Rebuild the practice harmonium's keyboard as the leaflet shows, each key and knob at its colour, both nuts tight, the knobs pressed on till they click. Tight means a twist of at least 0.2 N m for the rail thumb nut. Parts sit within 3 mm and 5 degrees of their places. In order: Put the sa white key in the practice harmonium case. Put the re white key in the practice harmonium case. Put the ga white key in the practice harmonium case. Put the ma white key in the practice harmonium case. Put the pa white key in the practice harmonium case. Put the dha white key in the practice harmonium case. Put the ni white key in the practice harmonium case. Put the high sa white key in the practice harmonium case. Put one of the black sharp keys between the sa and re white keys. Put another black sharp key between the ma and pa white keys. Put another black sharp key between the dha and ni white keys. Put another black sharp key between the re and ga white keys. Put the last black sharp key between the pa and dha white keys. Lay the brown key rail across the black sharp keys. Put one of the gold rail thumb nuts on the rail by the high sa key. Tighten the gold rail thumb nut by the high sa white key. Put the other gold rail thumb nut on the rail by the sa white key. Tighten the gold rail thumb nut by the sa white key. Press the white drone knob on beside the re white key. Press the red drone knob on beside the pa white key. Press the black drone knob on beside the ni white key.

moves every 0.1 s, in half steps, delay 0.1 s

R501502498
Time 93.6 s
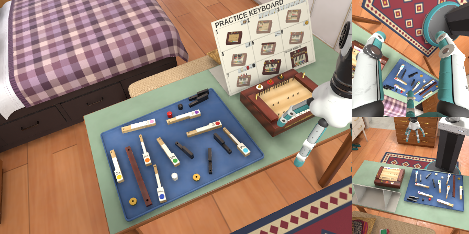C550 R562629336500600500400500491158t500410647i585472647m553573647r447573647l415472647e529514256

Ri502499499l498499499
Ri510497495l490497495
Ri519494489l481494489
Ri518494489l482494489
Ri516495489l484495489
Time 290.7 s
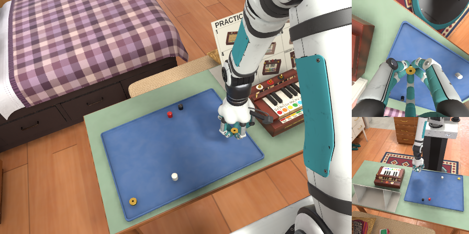C550 R527679385500600500400500496020t500483647i517495647m511515647r489515647l483495646e536532331

R590486572501462498500
R589486574501462498500
R591488574500462500500
R591490574500462500500
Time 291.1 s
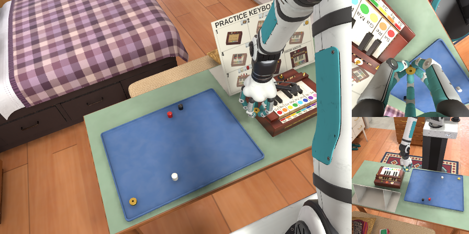C550 R547676401500600500406500466020t500483647i517495647m511515647r489515647l483495646e546537336

R590490572501462498500
R589490574503462499500
R591492574503462499500
R592496572501462498500
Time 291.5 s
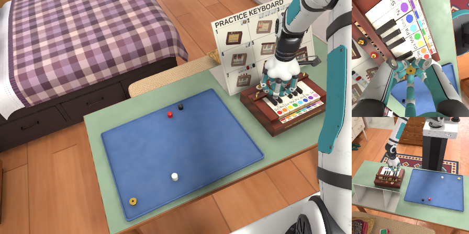C550 R568673418499600500420499441020t500483647i517495647m511515647r489515647l483495646e555547343

R590498572501462498500
R586498570502462501500
R580500566502464501500
R565506553503472499500
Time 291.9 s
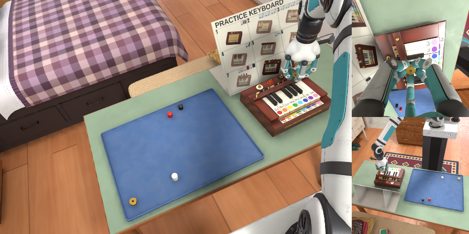C550 R587672434499600499440499420020t500483647i517495647m511515647r489515647l483495646e564563350

R547514538503480499500
R526522521503488499500
R510528508
R502518501
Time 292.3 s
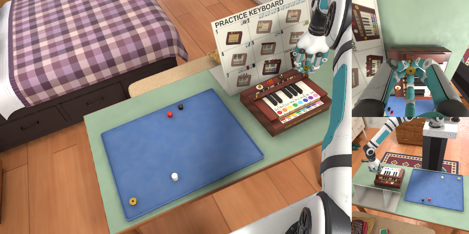C550 R596676442500600500452500412020t500483647i517495647m511515647r489515647l483495646e568574353

hold
hold
Rr509487492l512505494
hold
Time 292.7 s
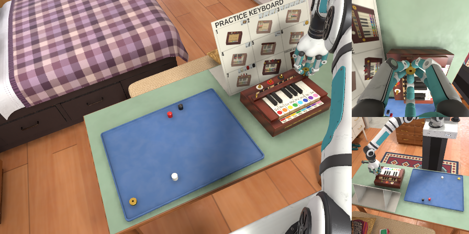C550 R596678442500600500452500412020t500483647i517495647m511515647r489515647l483495646e568574353

hold
R497500497
hold
hold
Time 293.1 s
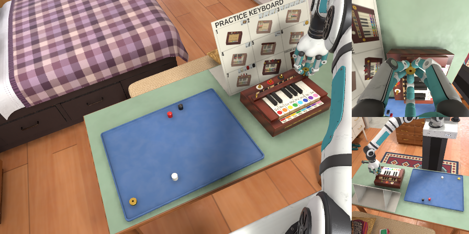C550 R596678442500600500452500413020t500483647i517495647m511515647r489515647l483495646e567573353

hold
R501506498
R500510500
R498510499
